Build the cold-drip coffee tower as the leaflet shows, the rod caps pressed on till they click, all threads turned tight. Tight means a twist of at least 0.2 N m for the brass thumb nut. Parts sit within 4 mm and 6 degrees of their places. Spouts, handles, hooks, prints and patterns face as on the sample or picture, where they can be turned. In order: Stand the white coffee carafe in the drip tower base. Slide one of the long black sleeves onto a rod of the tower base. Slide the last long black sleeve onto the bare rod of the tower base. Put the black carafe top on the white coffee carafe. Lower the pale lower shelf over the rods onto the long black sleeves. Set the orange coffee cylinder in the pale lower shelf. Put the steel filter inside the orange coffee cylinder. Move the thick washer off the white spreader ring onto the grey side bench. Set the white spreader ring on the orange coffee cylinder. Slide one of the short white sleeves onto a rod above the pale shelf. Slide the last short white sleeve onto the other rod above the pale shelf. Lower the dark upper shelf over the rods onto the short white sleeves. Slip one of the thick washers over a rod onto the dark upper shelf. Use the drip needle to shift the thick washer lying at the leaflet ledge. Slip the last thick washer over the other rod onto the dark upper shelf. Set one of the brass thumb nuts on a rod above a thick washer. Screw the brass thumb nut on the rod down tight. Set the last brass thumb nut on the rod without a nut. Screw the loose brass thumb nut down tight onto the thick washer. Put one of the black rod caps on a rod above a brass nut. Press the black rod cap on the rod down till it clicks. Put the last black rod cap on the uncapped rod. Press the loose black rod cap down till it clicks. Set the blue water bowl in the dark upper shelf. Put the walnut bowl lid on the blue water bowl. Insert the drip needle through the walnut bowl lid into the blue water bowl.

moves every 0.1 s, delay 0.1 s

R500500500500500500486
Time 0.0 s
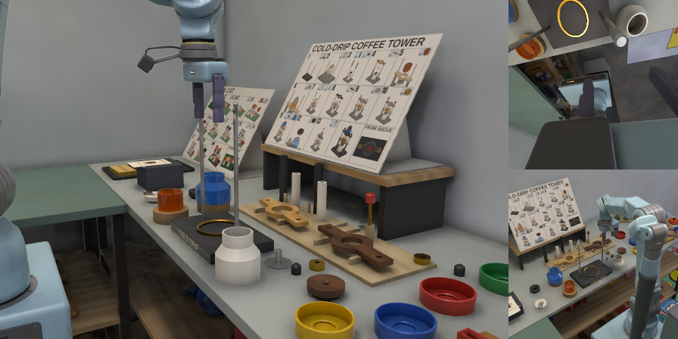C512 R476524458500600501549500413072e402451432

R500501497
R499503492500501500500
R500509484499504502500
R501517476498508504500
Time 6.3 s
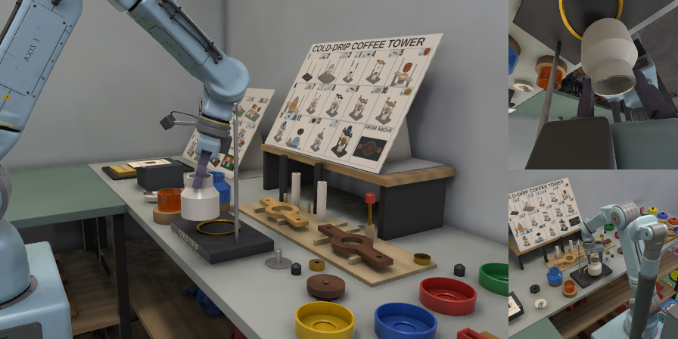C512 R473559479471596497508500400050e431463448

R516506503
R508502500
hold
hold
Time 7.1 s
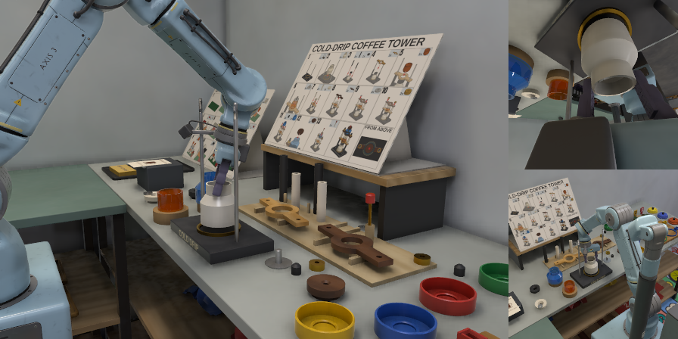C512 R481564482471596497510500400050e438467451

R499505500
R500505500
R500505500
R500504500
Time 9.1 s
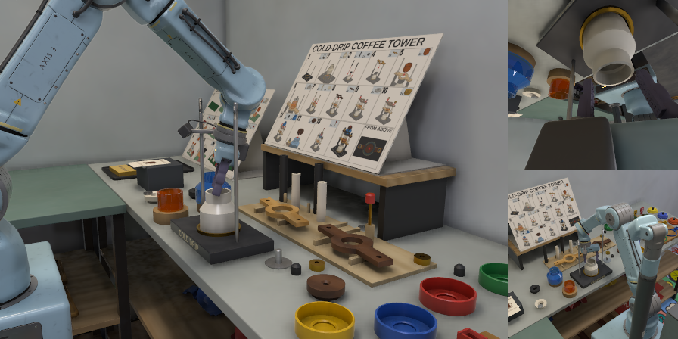C512 R480559482473596498510501400056e435465450

R503450502501502488500
R505452505501503485500
R509459508501503486500
R513473517501502487500
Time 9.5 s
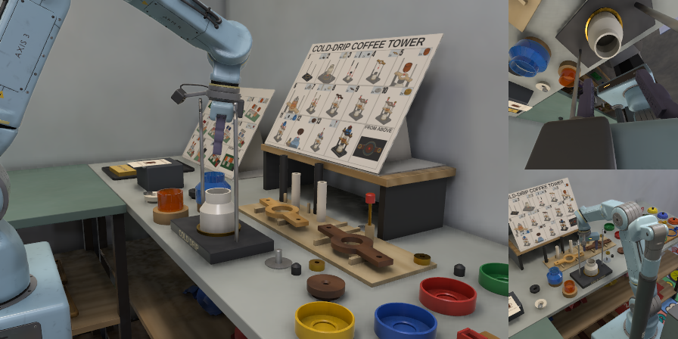C512 R483539485492600500506500400056e422458446

R516488528501502486500
R518501538501502485500
R520510545501503483500
R520515549501503482500
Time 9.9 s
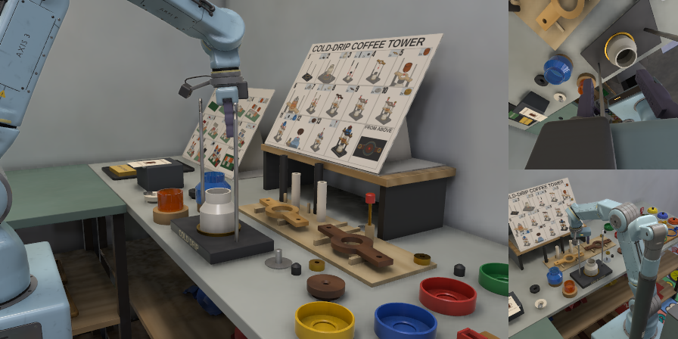C512 R490537499514599501503501400056e422460453

R519518550501503482500
R518519549500503481500
R518518549500503481500
R517519548500503481500e502521542
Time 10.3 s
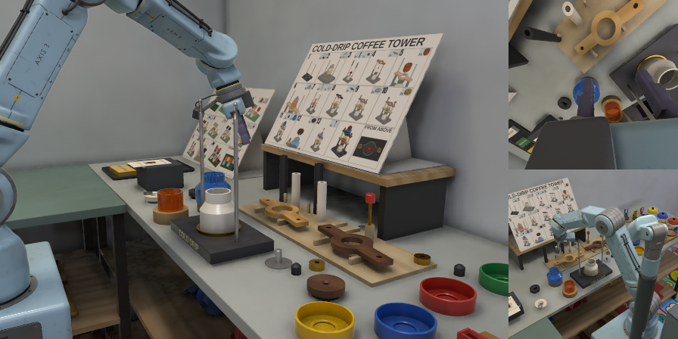C512 R497544518537593500499501400056e424464464

R516519547500503481500
R515520546500503482500
R513520543499502483500
R510517532499502487500
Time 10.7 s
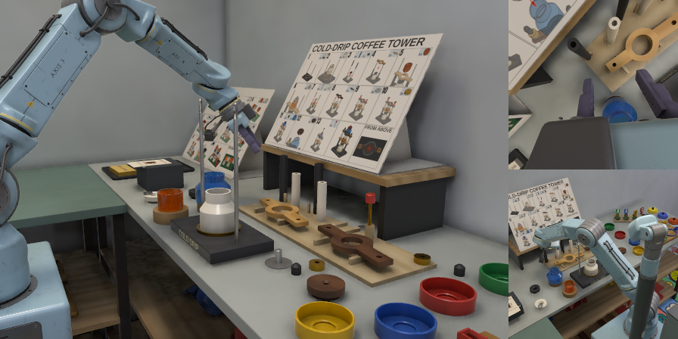C512 R505553540563578497494501400056e423478488

R504513520500501493500
R502509510
R501503503500500499500
hold
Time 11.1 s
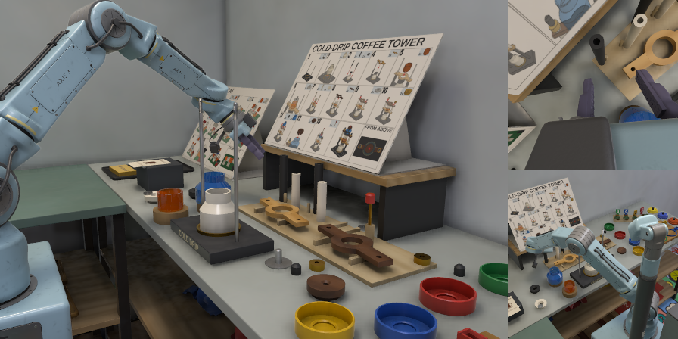C512 R506557546567574496493501400056e422483494

hold
hold
R504505499500500500471
R508510498
R515517498
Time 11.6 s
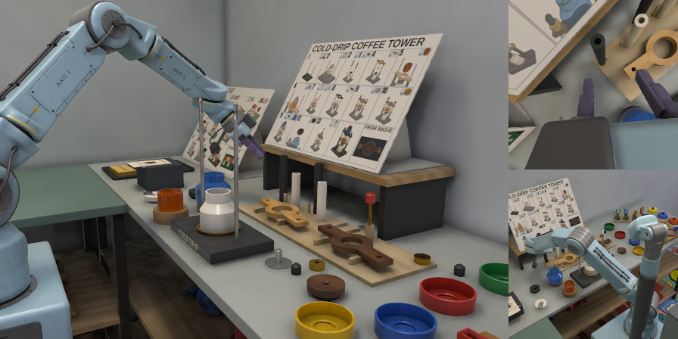C512 R507558546568574496493501400048e423485495

R520522497
R522525497
R520523498500501500500
R516518499
